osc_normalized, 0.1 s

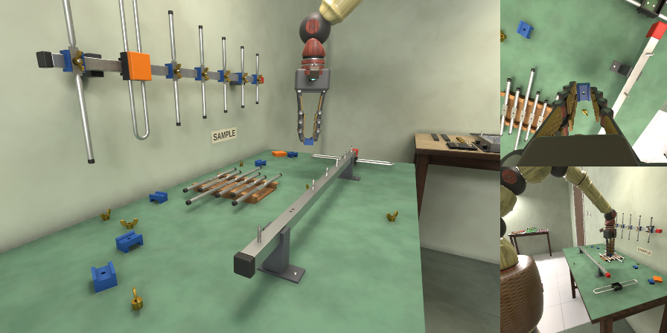R 706 33 136, 1 0 -100, -95 -30 -1, 25. Base. Camera 547 824 246, 39 -89 -26, -92 -40 0

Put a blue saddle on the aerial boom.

[-0.102, 0.104, 0.001, 0.003, -0.002, 0.320, 0.68, 0.000, 0.000, 0.000]
